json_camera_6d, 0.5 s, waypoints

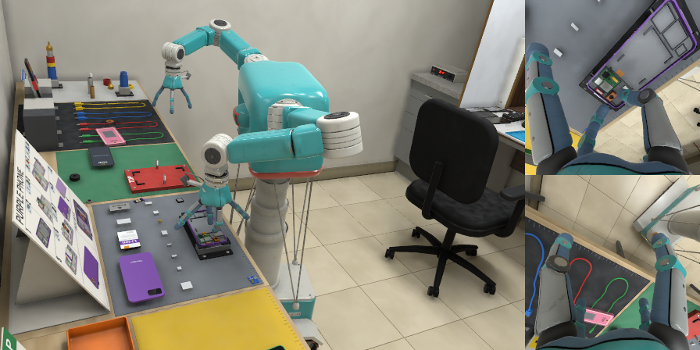R -370 -287 1846, -11 88 46, 16 47 -87, 126, tips 0 -73 123, 72 0 123, 0 72 123, -72 0 123. L -130 130 1177, -11 88 46, -40 -46 79, 21, tips 0 17 123, 94 0 110, 0 -17 123, -94 0 110. Base. Camera 740, 11 -88 -46
{"right": {"position": [-0.370, -0.287, 1.846], "rotation": [0.981, 0.025, 0.194, 0.160, 0.470, -0.868], "gripper": 0.126, "thumb": [0.000, -0.073, 0.123], "index": [0.072, 0.000, 0.123], "middle": [0.000, 0.072, 0.123], "ring": [-0.072, 0.000, 0.123]}, "left": {"position": [-0.130, 0.130, 1.177], "rotation": [-0.908, 0.094, -0.408, -0.403, -0.461, 0.790], "gripper": 0.021, "thumb": [0.000, 0.017, 0.123], "index": [0.094, 0.000, 0.110], "middle": [0.000, -0.017, 0.123], "ring": [-0.094, 0.000, 0.110]}, "base": [0.000, 0.000, 0.000]}

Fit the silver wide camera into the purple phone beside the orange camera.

{"right": {"position": [-0.371, -0.287, 1.846], "rotation": [0.981, 0.024, 0.193, 0.160, 0.470, -0.868], "gripper": 0.126, "thumb": [0.000, -0.073, 0.123], "index": [0.072, 0.000, 0.123], "middle": [0.000, 0.072, 0.123], "ring": [-0.072, 0.000, 0.123]}, "left": {"position": [-0.293, 0.065, 1.230], "rotation": [-0.977, -0.183, 0.110, 0.182, -0.439, 0.880], "gripper": 0.021, "thumb": [0.000, 0.017, 0.123], "index": [0.096, 0.000, 0.108], "middle": [0.000, -0.017, 0.123], "ring": [-0.096, 0.000, 0.108]}, "base": [0.000, 0.000, 0.001]}
